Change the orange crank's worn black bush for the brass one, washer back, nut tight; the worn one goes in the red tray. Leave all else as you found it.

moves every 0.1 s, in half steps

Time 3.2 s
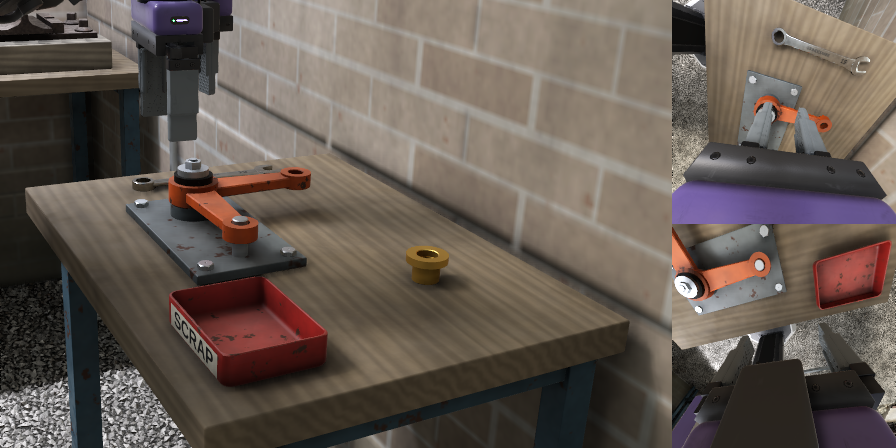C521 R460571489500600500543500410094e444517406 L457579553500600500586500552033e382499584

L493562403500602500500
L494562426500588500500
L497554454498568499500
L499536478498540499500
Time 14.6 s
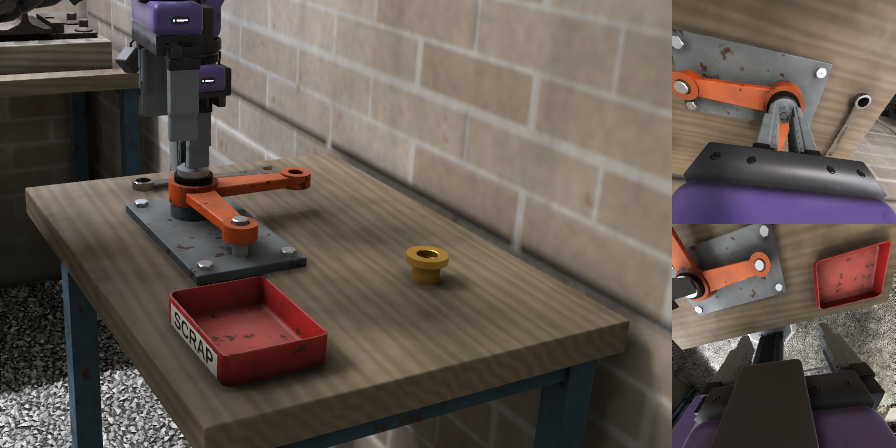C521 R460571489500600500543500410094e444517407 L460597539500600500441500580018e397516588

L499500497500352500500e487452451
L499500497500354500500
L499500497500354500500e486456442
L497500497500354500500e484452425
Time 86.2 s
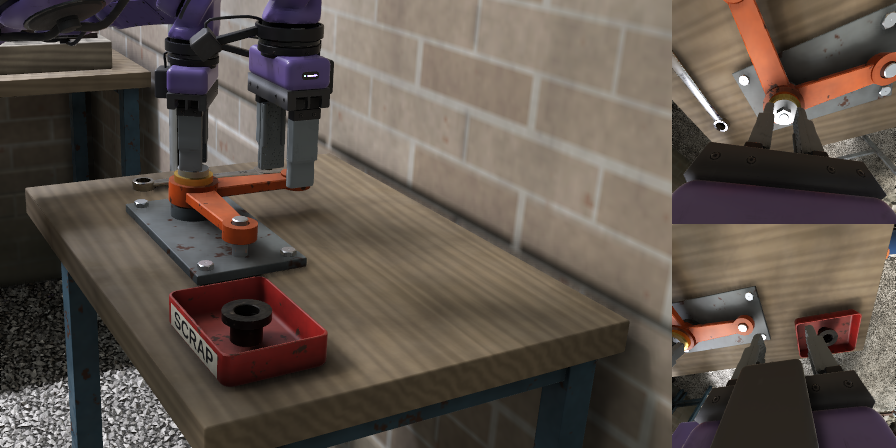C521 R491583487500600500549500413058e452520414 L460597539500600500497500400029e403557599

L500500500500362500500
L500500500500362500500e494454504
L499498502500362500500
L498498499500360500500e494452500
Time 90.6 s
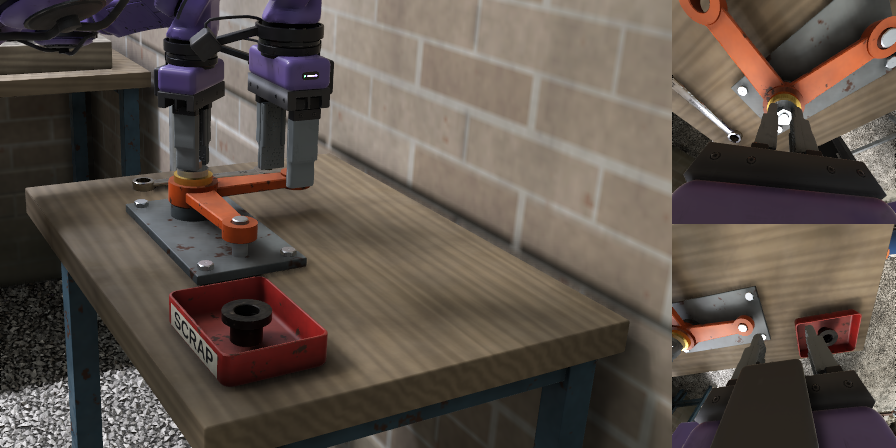C521 R491583488500600500549500413058e452520414 L459597539500600500470500405020e403560598

hold
hold
L500500500500502500530
hold
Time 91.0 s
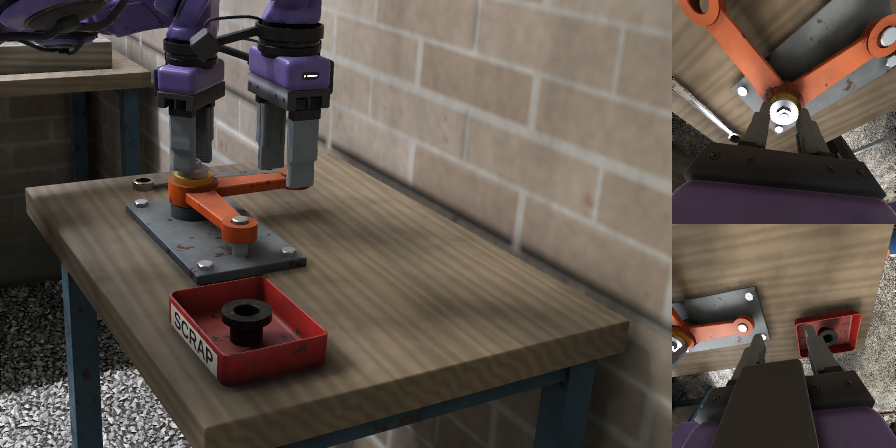C521 R491583487500600500549500413058e452520414 L459597539500600500469500405049e403560598

hold
hold
L499488504500498500500
L499468510500492500500
L500464536500478500500
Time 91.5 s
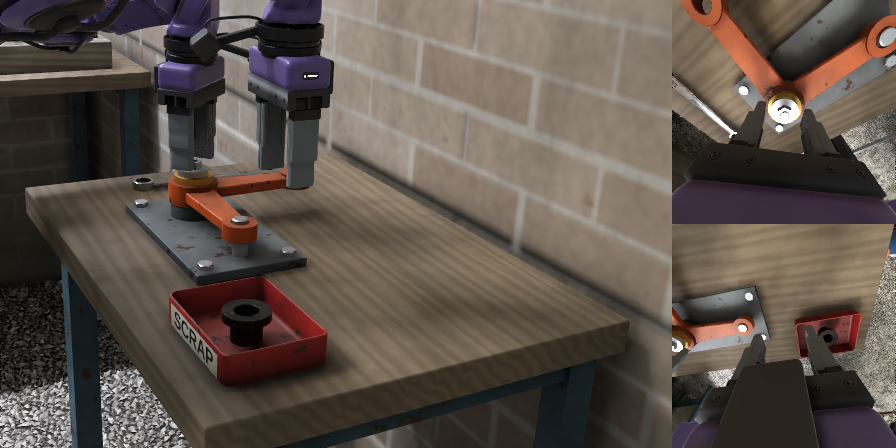C521 R491583487500600500549500413058e452520414 L459595539500600500471500404050e403559599

L500480572500462500500
L503508602499448502500e456502555
L502528617500442500500
L504540618500442500500
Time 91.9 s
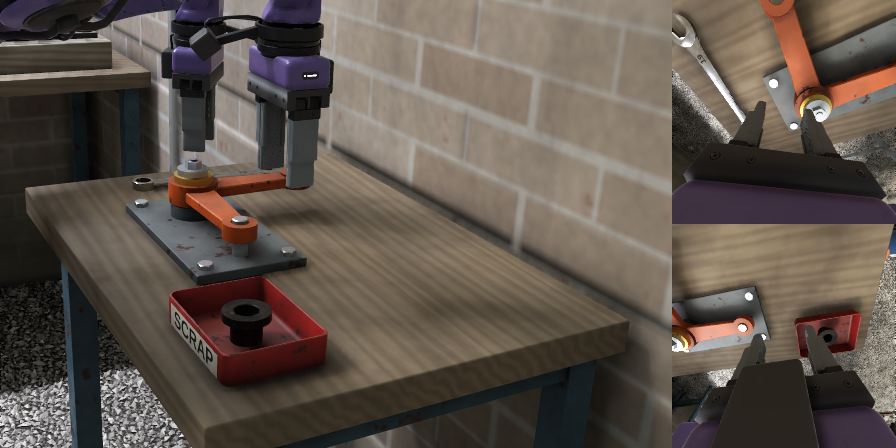C521 R491583487500600500549500413058e452520414 L460594552500600500493500400050e397557607

L503544615500442500500
L502550611500442500500e449522544
L501556608500440500500e454530535
L500564591502448501500
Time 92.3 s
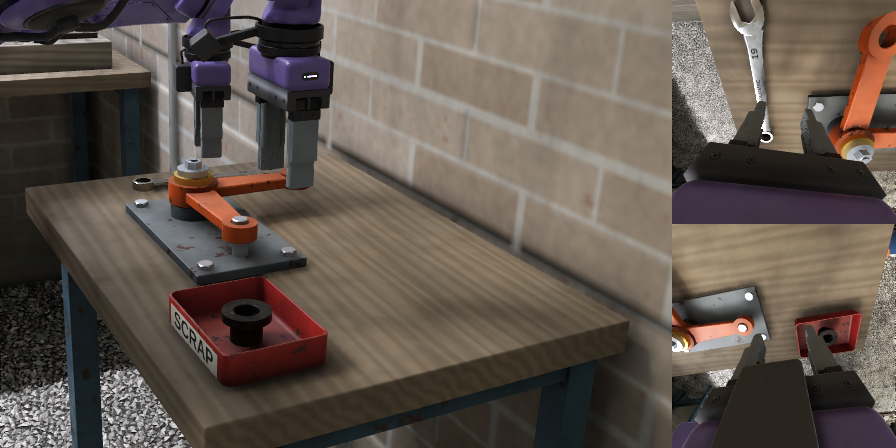C521 R491583487500600500549500413058e452521414 L460603574500600500533499405050e388561615

L501566564502460501500
L502562532502476501500
L501550511500488500500
L499534502
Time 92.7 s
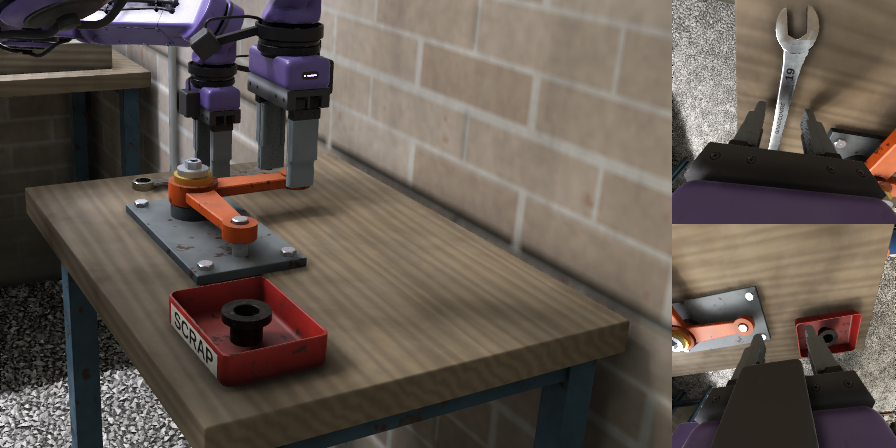C521 R491583488500600500549500413058e452520414 L460614582500600500550500413050e384565617

hold
L500506500
hold
hold
hold
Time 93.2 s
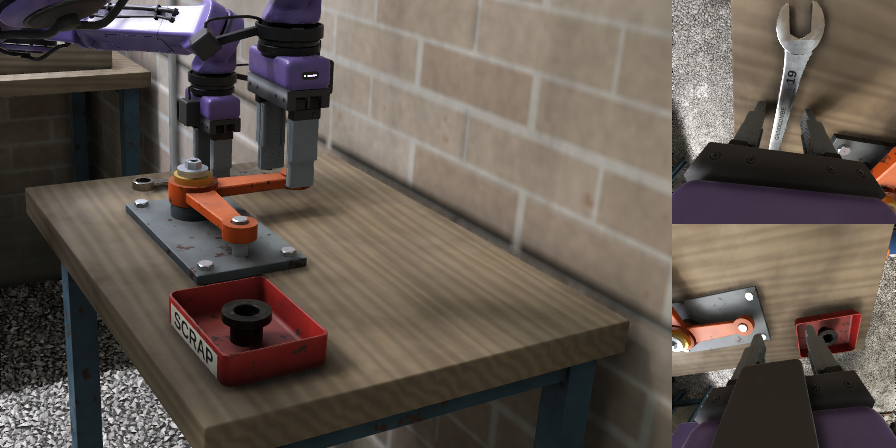C521 R491583488500600500549500413058e452520414 L460616583500600500550500414050e384566617

L500500500500500500460
L500500500500500500460
L500500500500500500468
hold
L500488500
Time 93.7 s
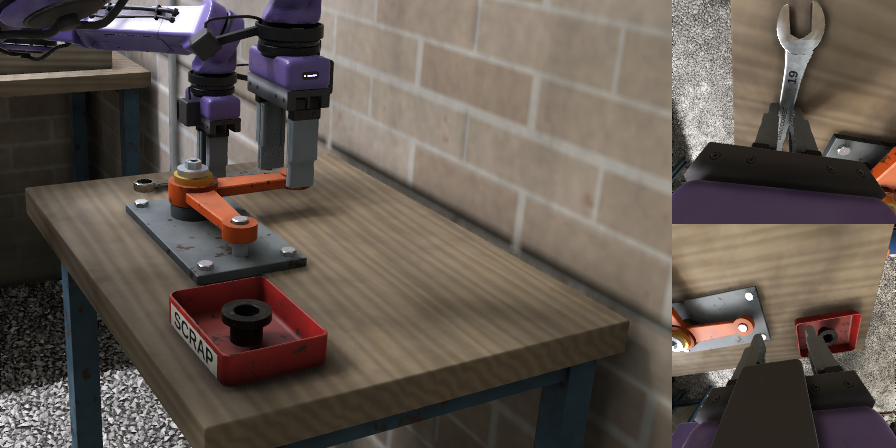C521 R491583488500600500549500413058e452520414 L460616583500600500550500414019e384566617

L500468500
L496442488e503472503
L488424468500496500500e508462501
L479420438500494500500e515460494
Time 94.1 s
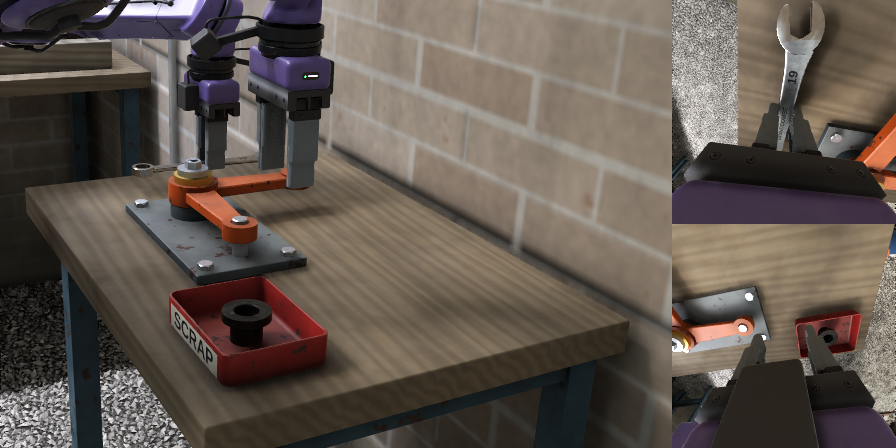C521 R491583488500600500549500413058e452520414 L460609581500600500551500414019e384563617

L469432411500490500500
L464450390500490500500
L459464380500490500500
L460468378500490500500
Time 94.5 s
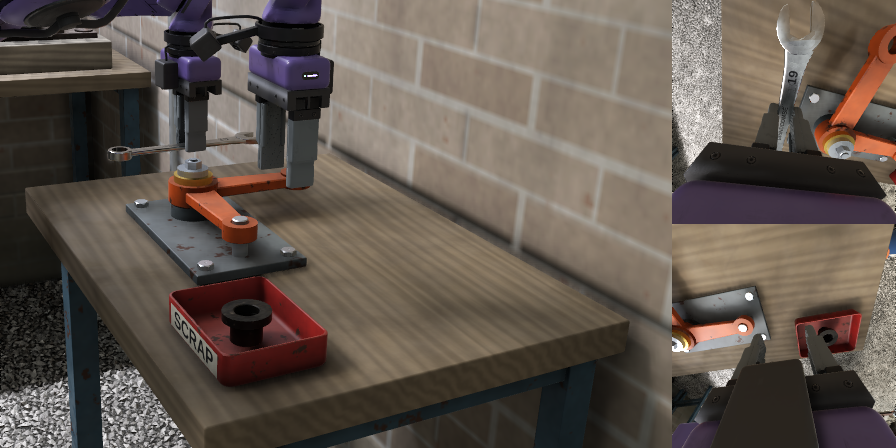C521 R491583488500600500549500413058e452520414 L454599564500600500556500417019e388555615

L458470377500490500500e540462463
L458470377499490502500e542466459
L458470377499490502500e544466452
L460470378500490500500e544458445
